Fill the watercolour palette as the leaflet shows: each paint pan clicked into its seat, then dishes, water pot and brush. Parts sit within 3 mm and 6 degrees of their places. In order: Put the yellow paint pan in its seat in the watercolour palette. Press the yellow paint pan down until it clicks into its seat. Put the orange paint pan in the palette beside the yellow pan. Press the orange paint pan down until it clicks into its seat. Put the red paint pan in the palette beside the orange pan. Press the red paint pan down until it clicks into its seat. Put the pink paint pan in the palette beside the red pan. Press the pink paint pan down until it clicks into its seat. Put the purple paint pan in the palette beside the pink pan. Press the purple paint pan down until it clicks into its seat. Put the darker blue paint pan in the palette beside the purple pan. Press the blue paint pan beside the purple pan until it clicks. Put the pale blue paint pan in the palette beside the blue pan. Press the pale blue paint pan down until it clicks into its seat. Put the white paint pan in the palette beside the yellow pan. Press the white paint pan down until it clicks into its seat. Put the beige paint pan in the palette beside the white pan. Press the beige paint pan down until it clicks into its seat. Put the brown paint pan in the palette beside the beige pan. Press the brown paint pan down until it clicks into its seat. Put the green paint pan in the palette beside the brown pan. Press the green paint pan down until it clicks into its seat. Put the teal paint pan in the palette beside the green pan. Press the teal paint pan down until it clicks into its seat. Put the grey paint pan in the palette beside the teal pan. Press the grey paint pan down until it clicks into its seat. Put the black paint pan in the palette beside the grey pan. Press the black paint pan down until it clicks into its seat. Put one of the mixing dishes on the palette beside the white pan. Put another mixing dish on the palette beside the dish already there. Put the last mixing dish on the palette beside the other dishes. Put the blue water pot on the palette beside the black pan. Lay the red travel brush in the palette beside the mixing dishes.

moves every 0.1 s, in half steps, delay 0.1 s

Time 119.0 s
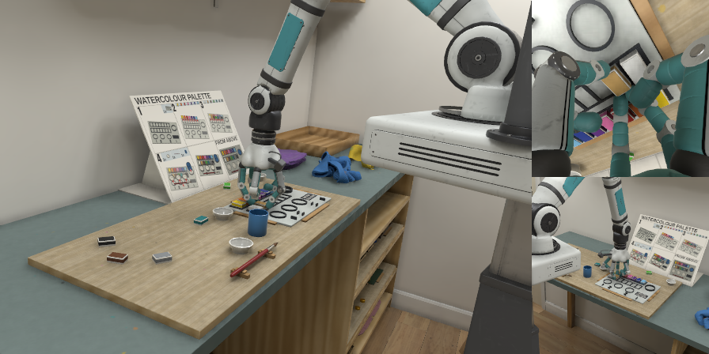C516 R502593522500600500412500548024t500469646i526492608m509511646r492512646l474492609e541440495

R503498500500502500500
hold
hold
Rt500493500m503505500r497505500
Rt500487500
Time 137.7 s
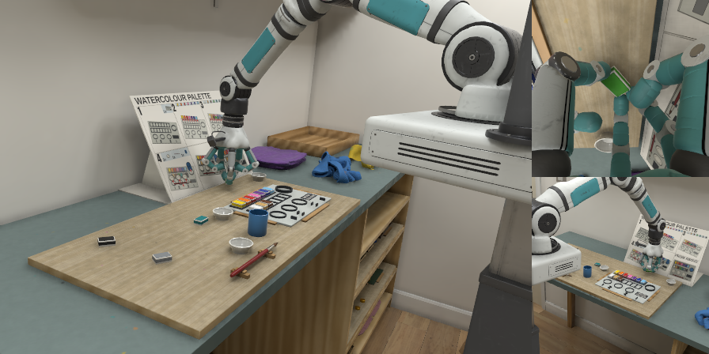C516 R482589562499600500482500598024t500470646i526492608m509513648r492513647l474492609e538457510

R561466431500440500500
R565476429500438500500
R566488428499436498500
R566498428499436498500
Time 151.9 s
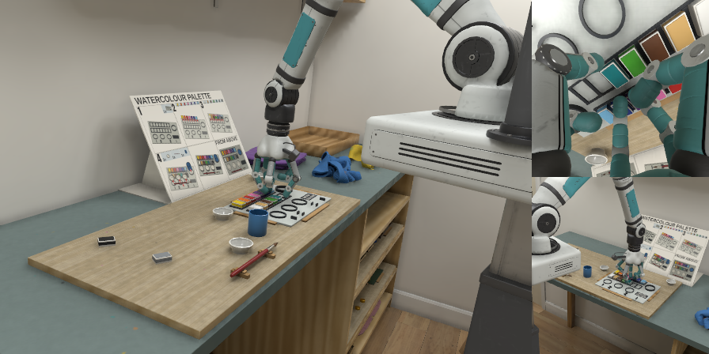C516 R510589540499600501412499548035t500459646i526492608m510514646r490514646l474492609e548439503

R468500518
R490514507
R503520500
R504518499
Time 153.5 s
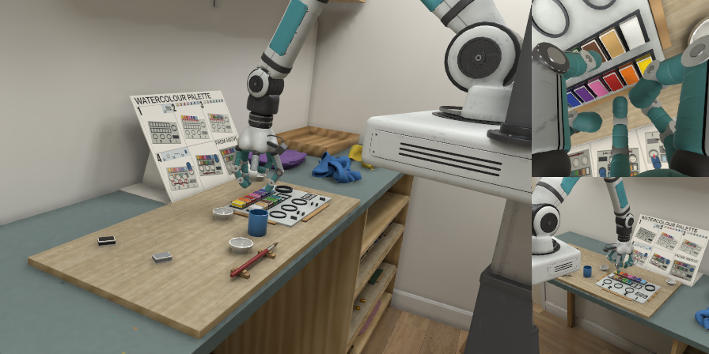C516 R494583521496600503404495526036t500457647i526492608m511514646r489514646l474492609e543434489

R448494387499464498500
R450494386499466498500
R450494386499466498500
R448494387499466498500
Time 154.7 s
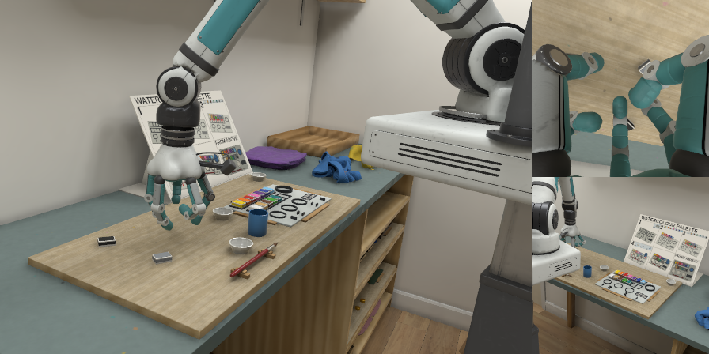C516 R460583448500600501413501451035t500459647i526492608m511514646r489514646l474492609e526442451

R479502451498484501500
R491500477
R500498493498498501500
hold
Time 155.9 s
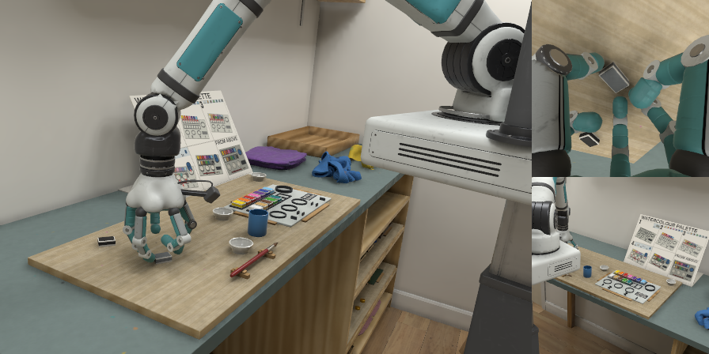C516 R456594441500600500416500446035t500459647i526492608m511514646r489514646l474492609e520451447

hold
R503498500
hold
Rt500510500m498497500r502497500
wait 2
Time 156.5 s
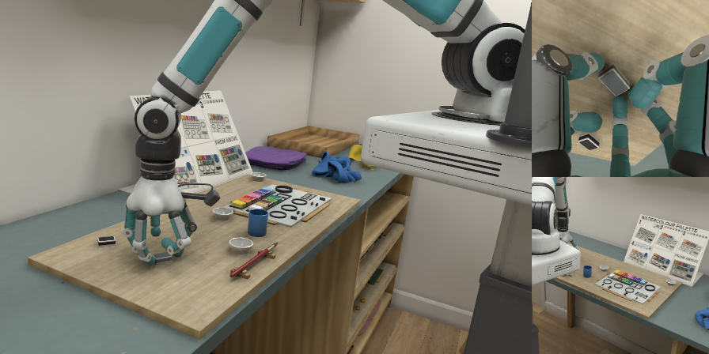C516 R456595441500600500416500446033t500461647i526492608m510514646r490514646l474492609e520452447

Rt500503500r501499500
Rt500504499m498498500r502498500
Rt500506499r502497500
Rt500508498m497497499r503496500
Rt500508497m497496498r503496499
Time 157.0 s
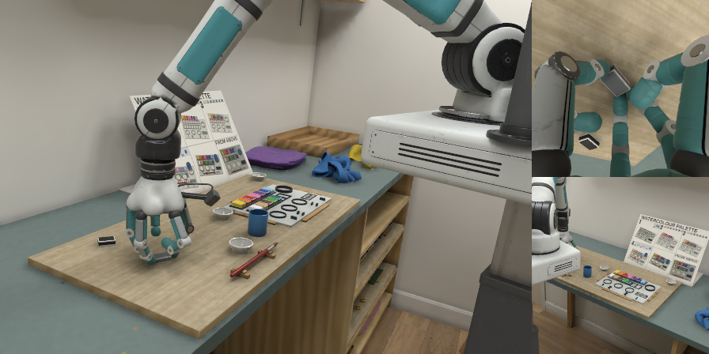C516 R456595441500600500416500446025t500469647i526492608m509512648r491512648l474492609e520452447

Rt500509496m497495497r503495497
Rm497494496r502496497
hold
hold
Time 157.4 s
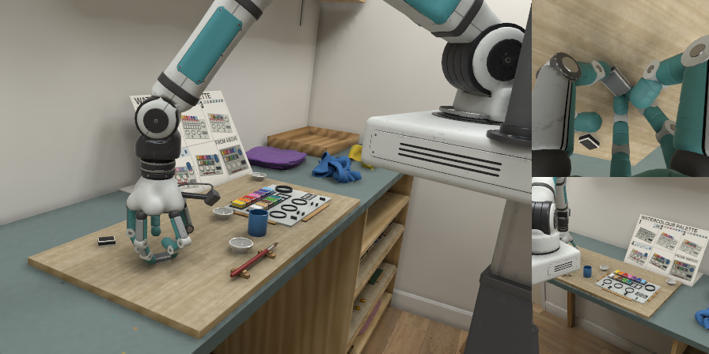C516 R456595441500600500416500446024t500470647i526492608m508512647r492512648l474492609e520452447

R507478510500504500500
R515458524500508500500
R535456559500516500500
R554466592500526500500
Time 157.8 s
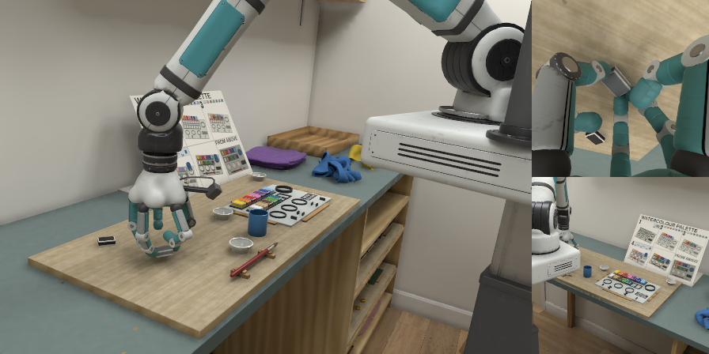C516 R458590444500600500414500449024t500470647i526492608m508512647r492513648l474492609e523446451

R563478612500532500500
R567486617500534500500
R567488617500534500500
R566488615500536500500
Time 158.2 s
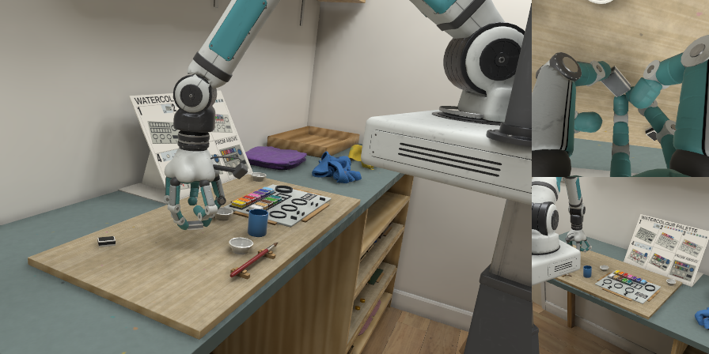C516 R472586469500600499404500471024t500470647i526492608m508512647r492513648l474492609e530438464

R567490614502536499500
R567490617502534499500
R567492617502534499500
R567496617502534499500
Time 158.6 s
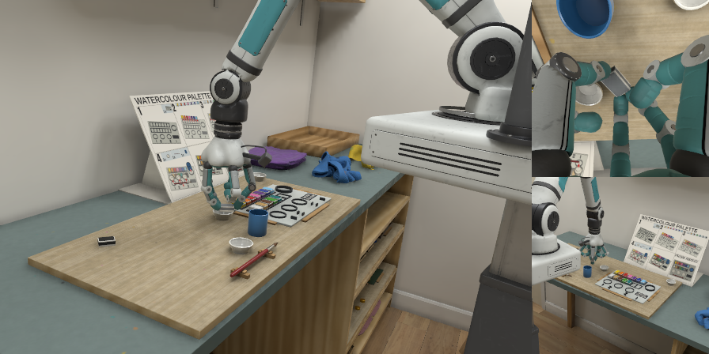C516 R486584494500600499400500497024t500470647i526492608m508512647r492513648l474492609e538434478

R567498617502534499500
R567498617502534499500
R567498617502534499500
R566500615503534500500
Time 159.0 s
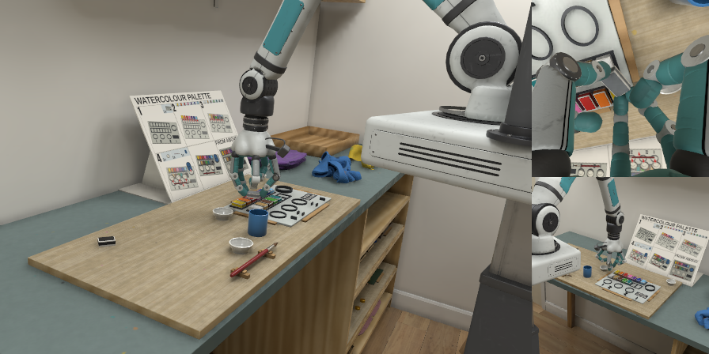C516 R500583519500600499403500523024t500470647i526492608m508512647r492513648l474492609e545434492

R563508612501534502500
R558516604500530500500
R540524572502520499500
R521530536502510499500
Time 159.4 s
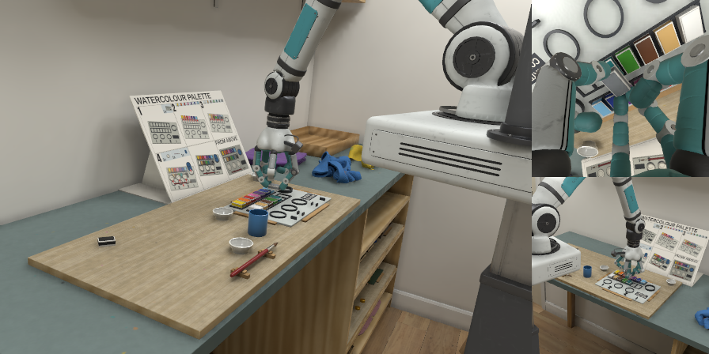C516 R513586543499600499411500545024t500470647i526492608m508512647r492513648l474492609e551438504

R508520511502504499500
hold
hold
hold
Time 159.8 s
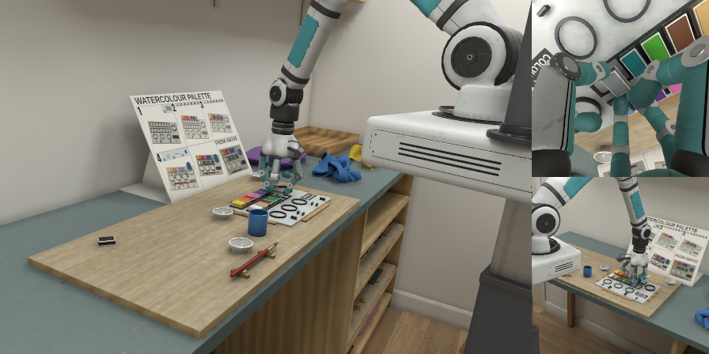C516 R514590545500600499412500548024t500470647i526492608m508512647r492513648l474492609e550440506

hold
hold
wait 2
R502508499
R502516499500498500500
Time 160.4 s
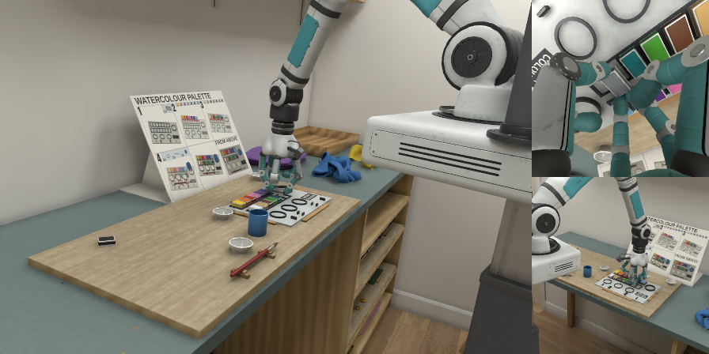C516 R514590545500600500412500548024t500470647i526492608m508512647r492513648l474492609e550440506

R502516499
R502510499
hold
hold
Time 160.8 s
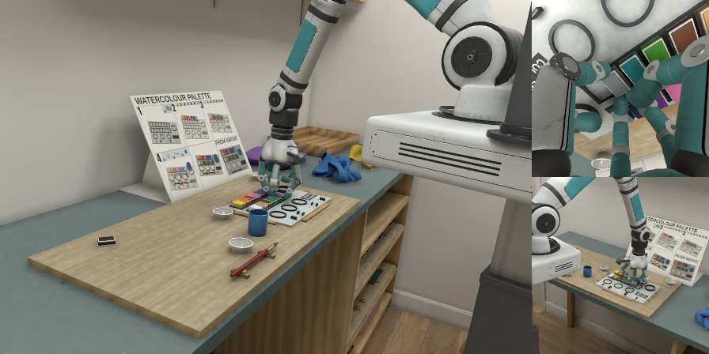C516 R514593545500600500412500547024t500470647i526492608m508512647r492512647l474492609e549442507

Rt500489500m502502500r498502500
Rt500490499m503503500r497503500
Rt500491498m504504500r497505500
Rt500493500m502502500r498502500
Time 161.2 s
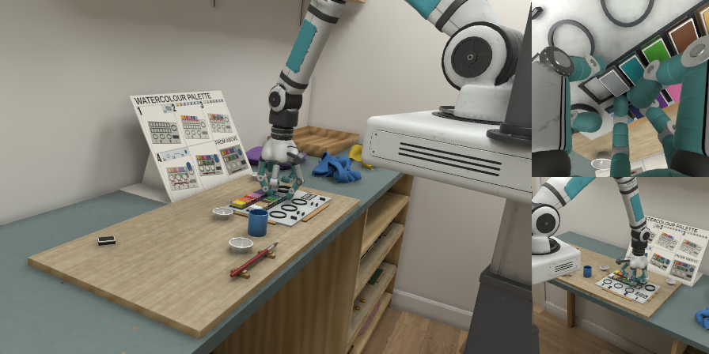C516 R514593545500600500412500547034t500460646i526492608m510514647r490514647l474492609e549442507

Rt500498501m500501500r499501500
Rt500500501m499499501r500500501
Rr501500501
Rt500501500r502499501
Rr502499501
Rr502499500
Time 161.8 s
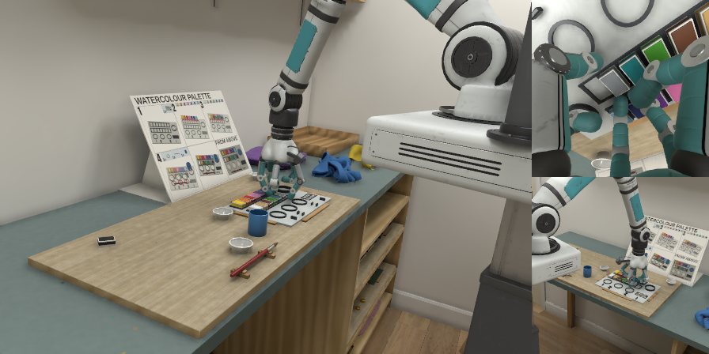C516 R514593545500600500412500547034t500459646i526492608m510514647r491514648l474492609e549442507

hold
Rr500500499
R503496500r499501499
R503484500r498501499
R498470501501500502500m501501499
R477472512503500508500
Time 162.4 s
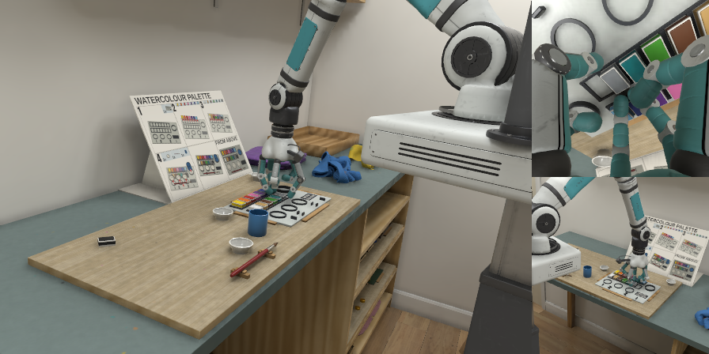C516 R514591545500600500412500547034t500459646i526492608m510514647r491514647l474492609e549441507

R459484522507502513500r499501500
R468504518
R490516507502500503500
R501520502
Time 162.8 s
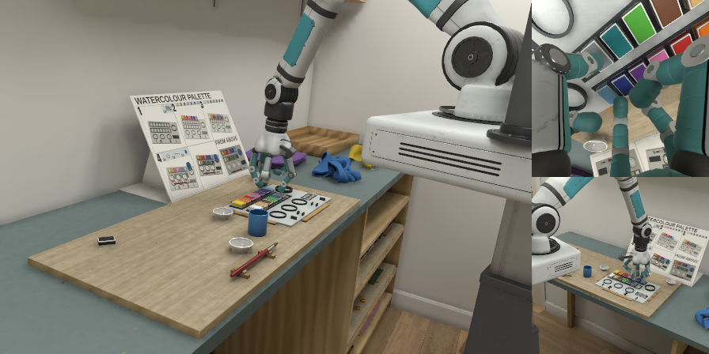C516 R508590548495600503412494548036t500459646i526492608m511515646r490515646l474492609e549441506

R503516500
R500518500t500500502
R500514500
Rt500499504
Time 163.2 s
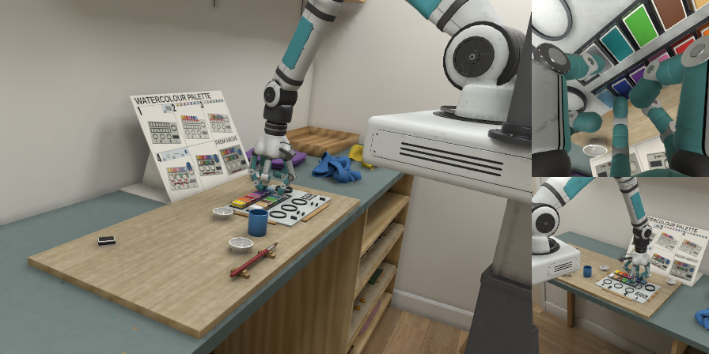C516 R508591548496600503412495548035t500461646i526492608m511515646r490515646l474492609e548443507

hold
R500512500
R499494498t500497502
R494476492502498506500t500496501
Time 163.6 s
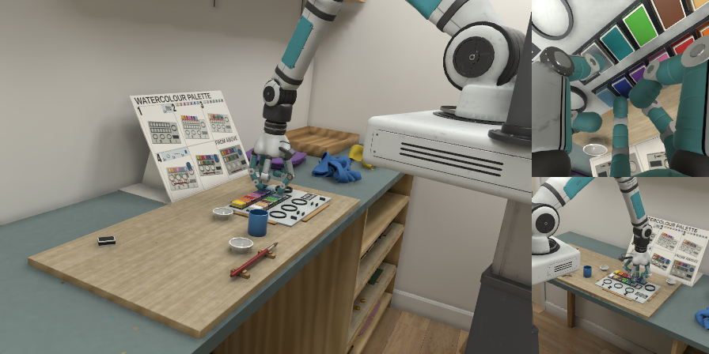C516 R508590548496600503412495548035t500460649i526492608m511515646r490515646l474492609e548442506

R470464462502488503500t500497499
R443460430503480500500t500500498
R427474409502476499500
R422486406500474500500t500502499
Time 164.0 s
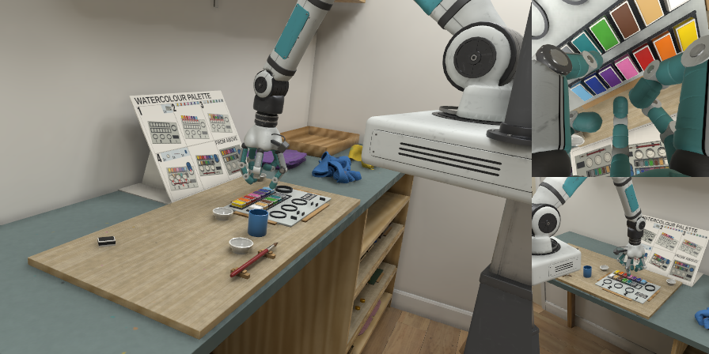C516 R497583536495600503407494536036t500458647i526492608m511515646r490515646l474492609e545437497

R421492407499472498500
R421492407499472498500
R422494406499474498500
R422494406499474498500
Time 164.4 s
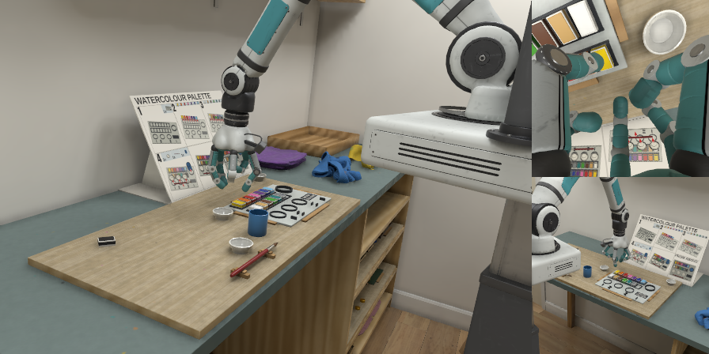C516 R479582515496600502401496517036t500459647i526492608m511515646r490515646l474492609e536438486

R422494406499472498500
R422494406499472498500
R422496406500474500500
R421498407500474500500
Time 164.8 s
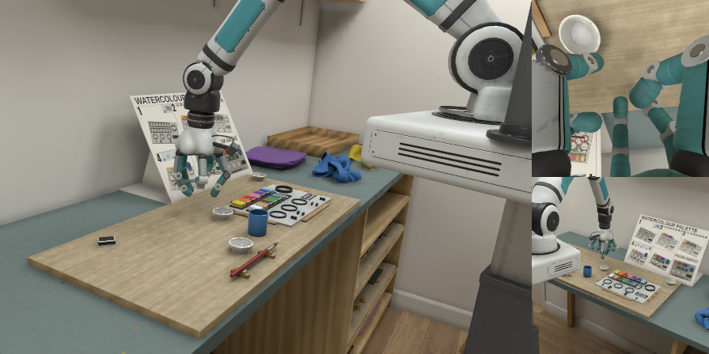C516 R461581494498600502400498496036t500459647i526492608m511515646r490515646l474492609e528443474

R422500406499474498500
R422500406497472500500
R422502406497472500500
R423504407499474498500
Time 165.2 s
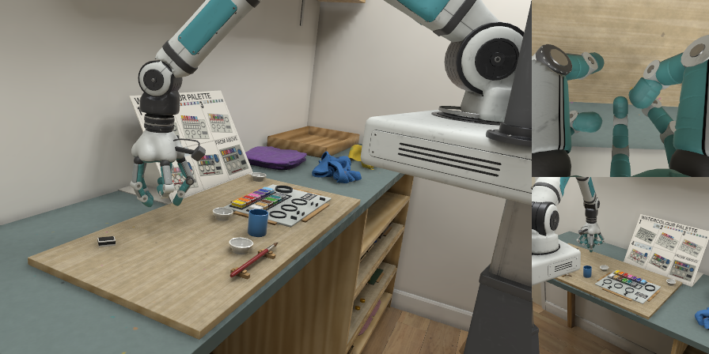C516 R443582474499600501403499476036t500459647i526492608m511515646r490515646l474492609e520451464

R426504411499476498500
R432504419498476501500
R448504439498482501500
R468502459498488501500
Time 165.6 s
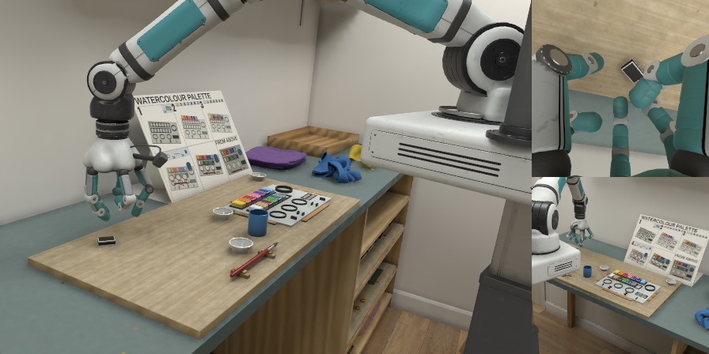C516 R429583458500600501408500461036t500459647i526492608m511515646r490515646l474492609e515461457

R486498481
hold
R503498500
hold
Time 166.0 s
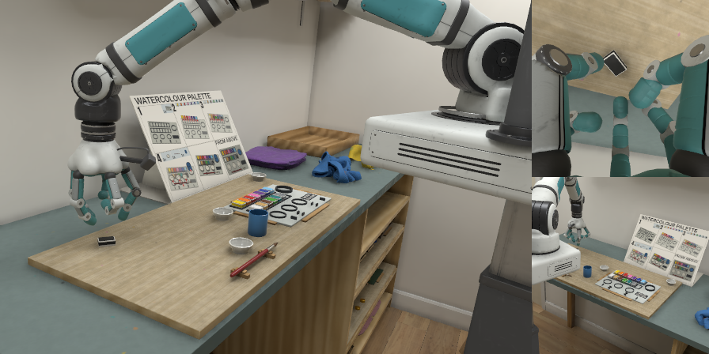C516 R426584454500600500409500458036t500459647i526492608m511515646r490515646l474492609e513466455

R503500500
R503514500
R502532503
R502540503
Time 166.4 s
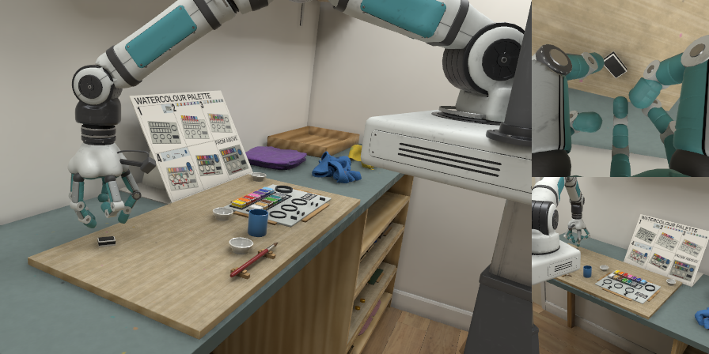C516 R426588454500600500409500458036t500459647i526492608m511515646r490515646l474492609e512468455

R501538502
R503530500
R503520500
hold
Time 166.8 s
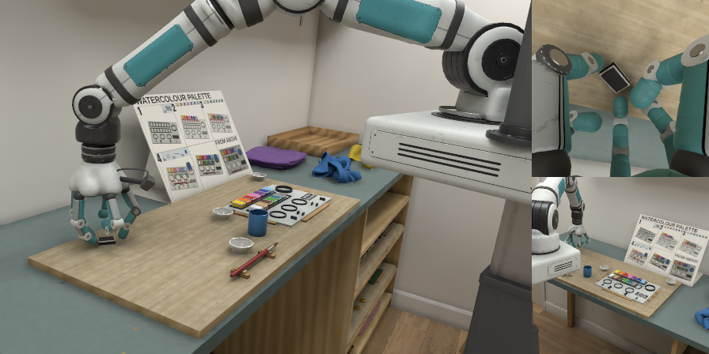C516 R426595454500600500409500458036t500459647i526492608m511515646r490515646l474492609e510473455

R503500500
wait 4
R504496499
hold
hold
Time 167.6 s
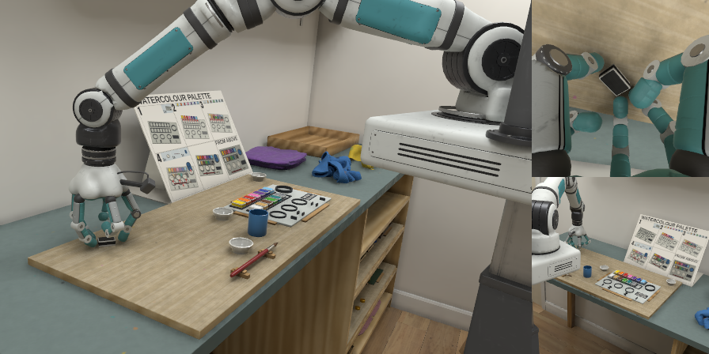C516 R426595454500600500409500458036t500459647i526492608m511515646r490515646l474492609e510473455

hold
Rt500510500m498497500r502497500
hold
Rt500508500m498497500r502497500
hold
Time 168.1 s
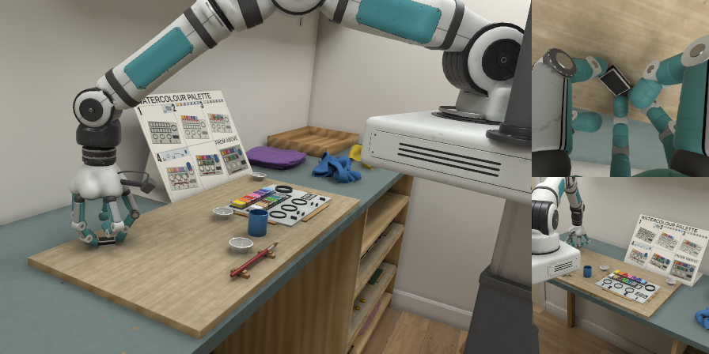C516 R426595454500600500409500458027t500467647i526492608m509513647r491513647l474492609e510473455

Rt500503499m499498500r501498500
Rt500505499m498497500r502497499
Rt500506498m498496499r502495499
Rt500507498m497495499r502495498
Rt500508497m497495497r502494497
Rt500509497
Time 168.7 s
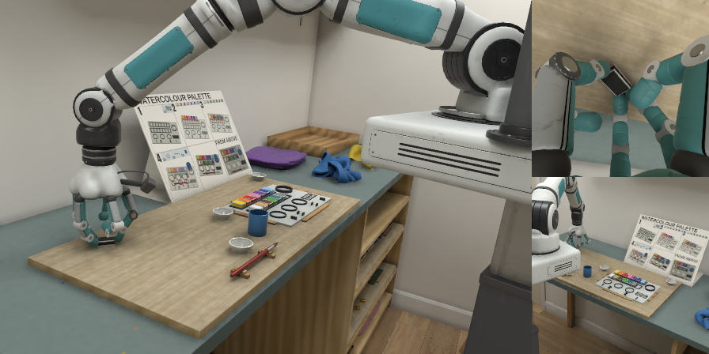C516 R426595454500600500409500458024t500469647i526492608m508512648r492512648l474492609e510473455

hold
hold
R510478507
R521458519500504500500
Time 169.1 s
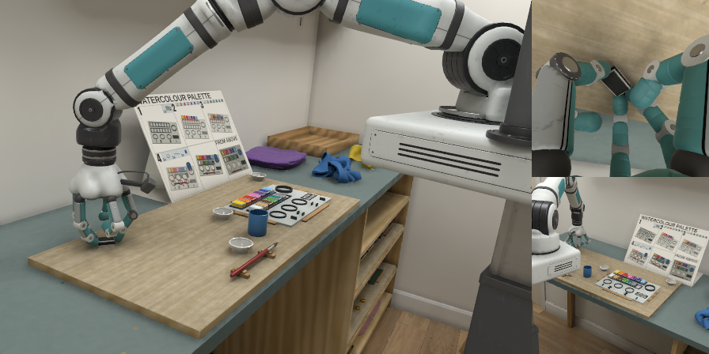C516 R427594455500600500409500458024t500469647i526492608m508512647r491512647l474492609e511472455

R547454548500514500500
R575466577500522500500
R588476595500526500500
R592484597500526500500
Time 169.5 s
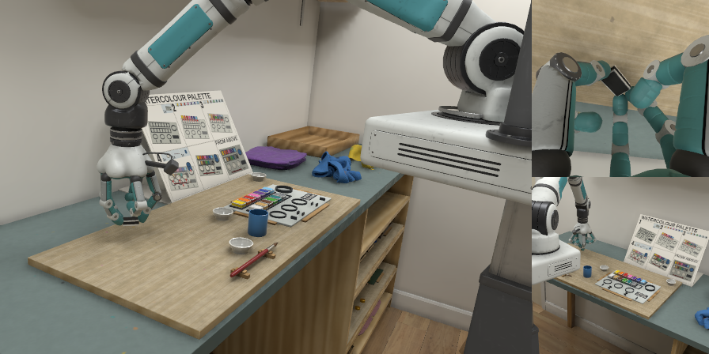C516 R440586469499600500404499471024t500469647i526492608m508512647r491512647l474492609e517456463

R593490595499526498500
R593490595500526497500
R593488595502526499500
R593488595502526499500
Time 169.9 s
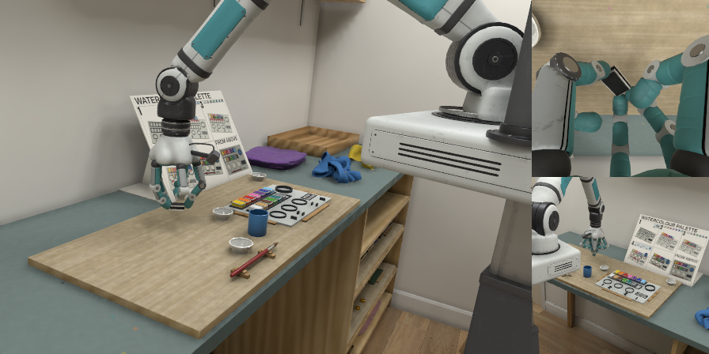C516 R460584490499600500400499490024t500469647i526492608m508512647r491512647l474492609e526445473

R595492597502528499500
R592496597500528500500
R592498597500526500500
R593498595502526499500
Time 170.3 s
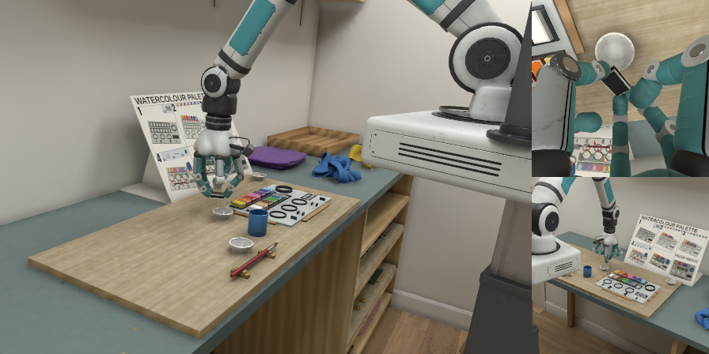C516 R480583511499600499401499511024t500469647i526492608m508512647r491512647l474492609e536439485

R593498595502526499500
R593498595500526497500
R593498598500528497500
R592500597500528500500
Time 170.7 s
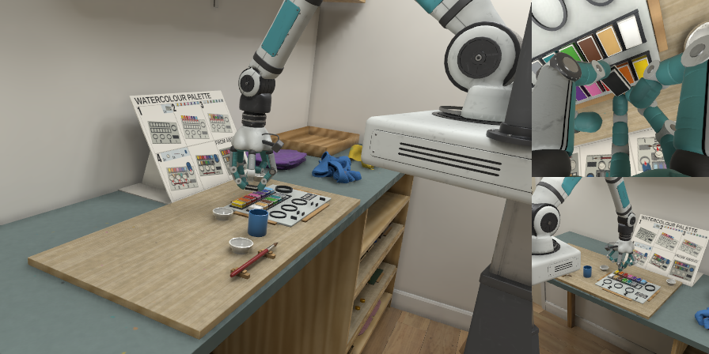C516 R498583530500600499404500528024t500469647i526492608m508512647r491512647l474492609e543437493

R589506593500526500500
R582514584502522499500
R556524558502516499500
R530530528502508499500
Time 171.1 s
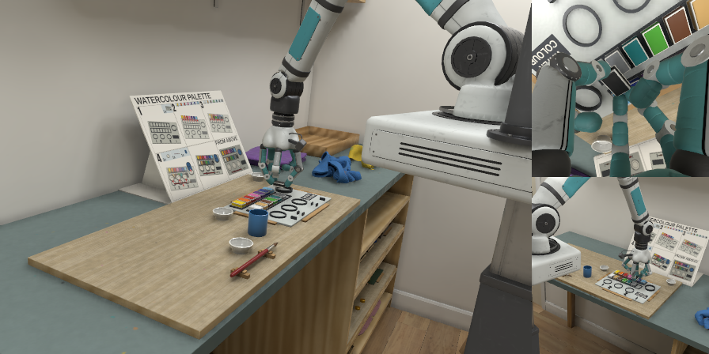C516 R517587550500600499411500546024t500469647i526492608m508512647r491512647l474492609e553439507

R510520510
hold
R502498499
hold
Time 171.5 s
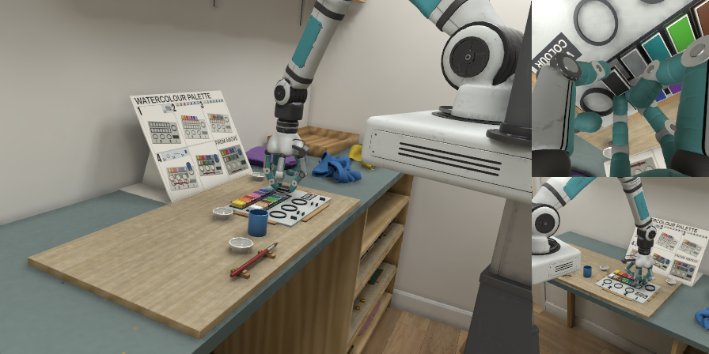C516 R518589551500600500412500547024t500469647i526492608m508512647r491512647l474492609e553441509

hold
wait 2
R502500499
hold
hold
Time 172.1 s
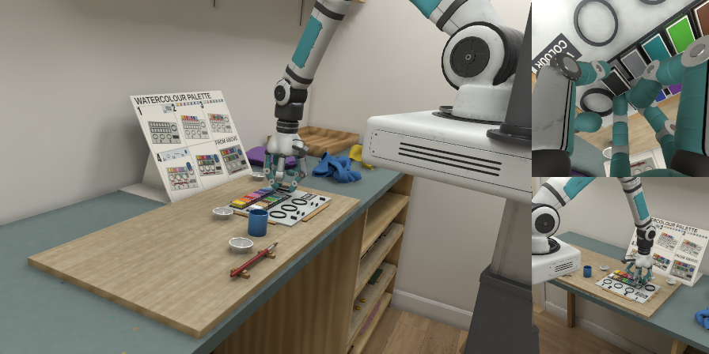C516 R518590551500600500412500547024t500469647i526492608m508512647r491512647l474492609e552441509

R500498500
hold
R502502499
R502510499
R502514499
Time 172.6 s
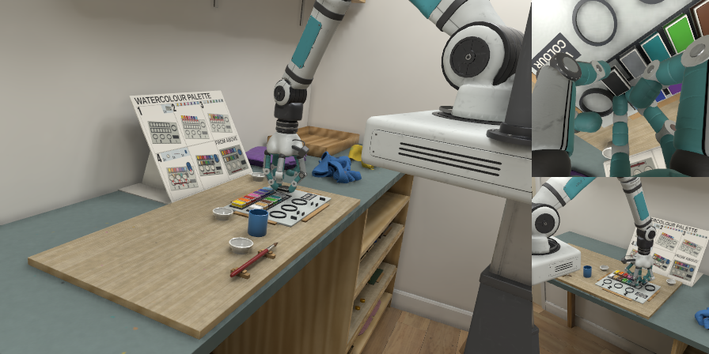C516 R517590551500600500412500547024t500469647i526492608m508512647r491512647l474492609e552442509

R502514499
R502508499
hold
hold
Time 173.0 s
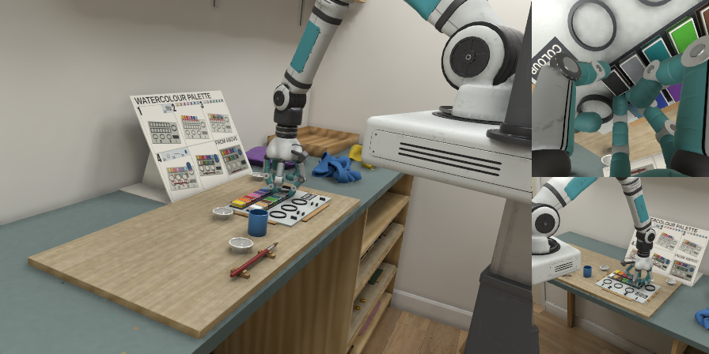C516 R517593551500600500412500547024t500469647i526492608m508512647r491512647l474492609e551443510

Rt500488500m502502500r498502500
Rt500491498m503504500r497504500
Rt500493497m503505500r497505500
Rt500492499m502503500r498503500
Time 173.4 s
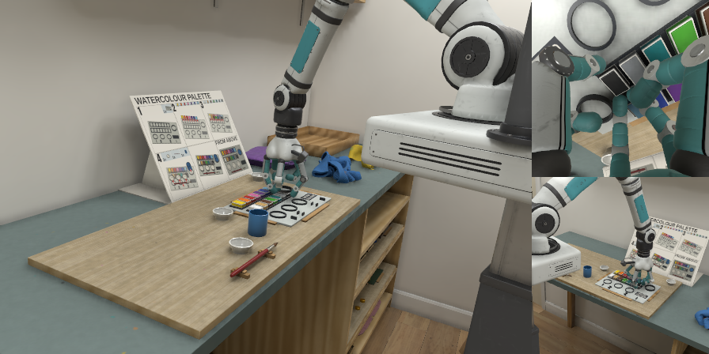C516 R517593551500600500412500547034t500461645i526492608m510515647r489515647l474492609e551443510

Rt500496501m501500500r500501500
Rt500499502m500499500r501499500
hold
Rm499499500
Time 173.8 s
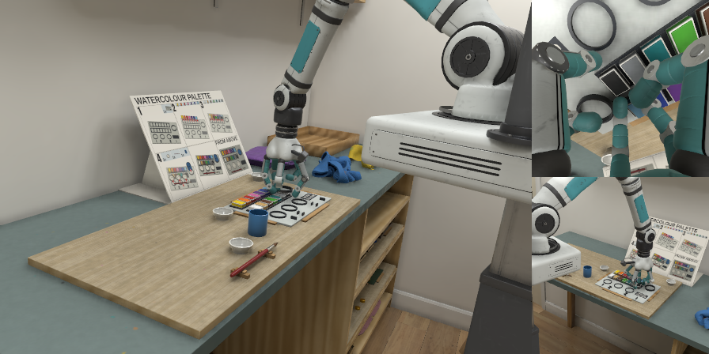C516 R517593551500600500412500547036t500458647i526492608m510515647r489515647l474492609e551443510

Rt500501500
Rm501500500
Rt500501500m501500500
hold
R502496499
R502484499
R498470501501500502500
R478474514503500508500
